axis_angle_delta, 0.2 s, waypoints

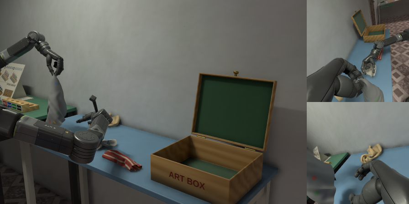R 548 -82 129, -27 90 -35, 96 29 -2, 42, tips 15 18 124, 24 75 125, 6 76 126, -10 40 66, -21 39 59. L 511 72 353, -25 -22 -94, -59 81 -3, 0, tips 18 -44 123, 24 -57 126, 6 -50 122, -10 -43 56, -22 -42 51. Base. Camera -424 -1361 615, 75 62 -25, 64 -77 -1

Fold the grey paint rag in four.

right position: 0.1 0.2 0.0; rotation: 0.42 0.29 0.86 2.3; gripper: 4.2; thumb: 0.0 0.0 0.0; index: 0.0 0.0 0.0; middle: 0.0 0.0 0.0; ring: 0.0 0.0 0.0; little: 0.0 0.0 0.0
left position: -0.3 0.0 -0.1; rotation: 0.05 -0.07 -1.00 6.6; thumb: 0.0 -1.6 -0.7; index: -0.3 1.2 -0.5; middle: 0.0 0.4 -0.2; ring: 0.0 0.0 0.0; little: 0.1 0.1 0.0
base: 0.0 0.0 0.0
